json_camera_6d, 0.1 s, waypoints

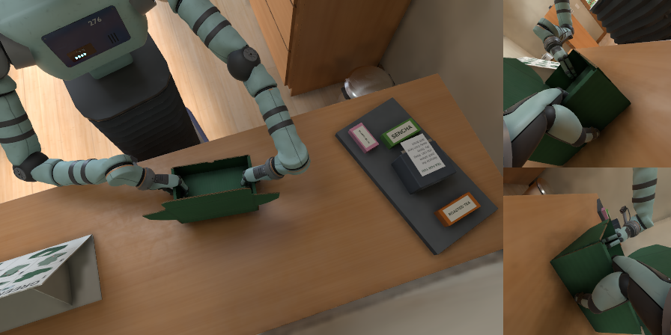R -225 81 1003, 19 59 79, 97 -22 -7, 5, tips 13 31 103, 17 48 104, 3 50 104. L 1 43 1012, -9 37 93, 97 -17 16, 4, tips 10 -29 104, 19 -45 105, 3 -46 104. Base. Camera 983, -3 -34 -94
{"right": {"position": [-0.225, 0.081, 1.003], "rotation": [-0.126, -0.779, 0.614, 0.973, -0.216, -0.075], "gripper": 0.005, "thumb": [0.013, 0.031, 0.103], "index": [0.017, 0.048, 0.104], "middle": [0.003, 0.050, 0.104]}, "left": {"position": [0.001, 0.043, 1.012], "rotation": [-0.213, -0.915, 0.343, 0.973, -0.167, 0.158], "gripper": 0.004, "thumb": [0.010, -0.029, 0.104], "index": [0.019, -0.045, 0.105], "middle": [0.003, -0.046, 0.104]}, "base": [0.000, 0.000, 0.000]}

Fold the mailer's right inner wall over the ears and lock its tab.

{"right": {"position": [-0.225, 0.084, 1.014], "rotation": [-0.124, -0.755, 0.644, 0.973, -0.219, -0.070], "gripper": 0.000, "thumb": [0.013, 0.047, 0.096], "index": [0.017, 0.040, 0.101], "middle": [0.003, 0.048, 0.103]}, "left": {"position": [0.001, 0.044, 1.013], "rotation": [-0.211, -0.912, 0.351, 0.973, -0.163, 0.161], "gripper": 0.001, "thumb": [0.014, -0.044, 0.099], "index": [0.017, -0.033, 0.099], "middle": [0.004, -0.040, 0.100]}, "base": [0.000, 0.000, 0.000]}
